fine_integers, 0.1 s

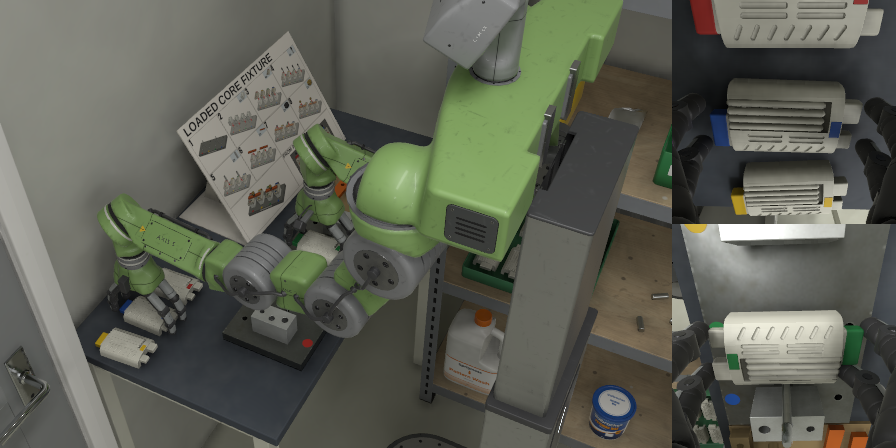R 380 -119 73, 0 0 -100, 100 1 0, 112, tips 18 -63 147, 18 65 147, -18 50 147, -18 -64 147. L 630 151 20, 0 0 -100, -100 -2 0, 120, tips 19 68 147, 18 -67 147, -18 -67 147, -18 69 147. Base. Camera -235 961 1355, 34 -63 -70, -89 -46 -2
38033,-11885,7265,-22107,-22293,-39,11202,1846,-6290,14663,1842,6512,14708,-1842,4979,14681,-1842,-6413,14655,63027,15121,2019,-22406,22007,67,11958,1864,6842,14689,1842,-6716,14692,-1842,-6746,14712,-1842,6908,14694,0,0,0

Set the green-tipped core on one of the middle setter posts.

38014,-11883,7321,-22088,-22294,-11,11384,1846,-6434,14663,1842,6659,14709,-1842,5122,14682,-1842,-6558,14705,63061,15139,1439,-22385,21984,20,11333,1864,6604,14695,1842,-6323,14695,-1842,-6408,14713,-1842,6561,14705,14,18,1
